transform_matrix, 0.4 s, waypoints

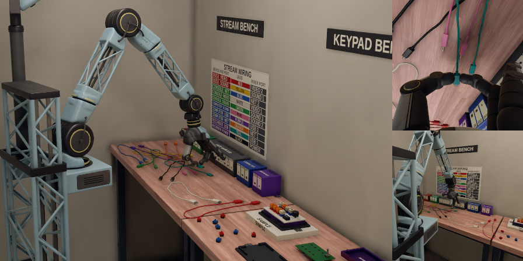R 638 -55 58, 9 -10 -99, 99 6 9, 8, tips 0 -18 158, 30 113 167, 0 13 160, -30 118 163. Base. Camera -902 -2157 818, 57 79 -23, 81 -59 1
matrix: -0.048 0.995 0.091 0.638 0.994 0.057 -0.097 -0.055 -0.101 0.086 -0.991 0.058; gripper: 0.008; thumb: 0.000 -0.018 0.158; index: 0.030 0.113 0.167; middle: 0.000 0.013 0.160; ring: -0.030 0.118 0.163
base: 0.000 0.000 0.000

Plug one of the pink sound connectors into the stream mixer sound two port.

matrix: 0.078 0.997 0.015 0.607 0.992 -0.076 -0.103 -0.025 -0.102 0.023 -0.995 0.057; gripper: 0.000; thumb: 0.000 -0.010 0.154; index: 0.030 0.116 0.164; middle: 0.000 -0.001 0.152; ring: -0.030 0.111 0.167
